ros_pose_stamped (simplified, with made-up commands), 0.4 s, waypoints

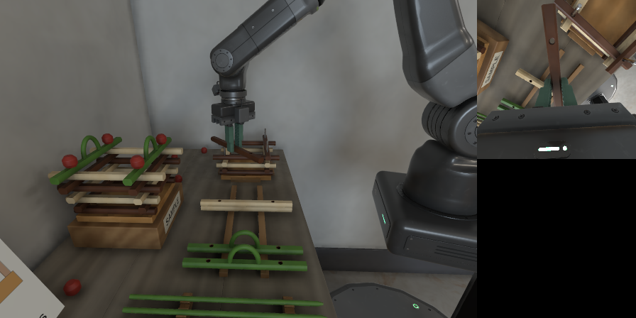R 557 10 160, 0 0 -100, -54 -84 0, 17. Base. Camera 331 597 397, 31 -86 -40, -94 -34 -1
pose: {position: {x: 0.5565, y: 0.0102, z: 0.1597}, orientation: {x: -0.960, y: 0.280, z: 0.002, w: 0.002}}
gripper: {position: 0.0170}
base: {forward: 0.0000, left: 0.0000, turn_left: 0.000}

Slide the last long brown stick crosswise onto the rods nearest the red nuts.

pose: {position: {x: 0.6091, y: -0.0828, z: 0.1800}, orientation: {x: -0.870, y: 0.493, z: 0.001, w: 0.002}}
gripper: {position: 0.0099}
